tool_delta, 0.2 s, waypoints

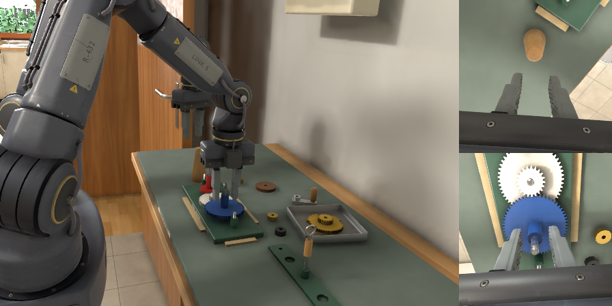R 8 372 813, 0 100 0, 94 0 33, 32. L -88 303 1055, 0 100 0, -70 0 -71, 32. Base. Camera 1330, 2 32 95, 100 -5 0

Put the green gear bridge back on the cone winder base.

R486503473500500500522 L500500500500500500500 B500500500
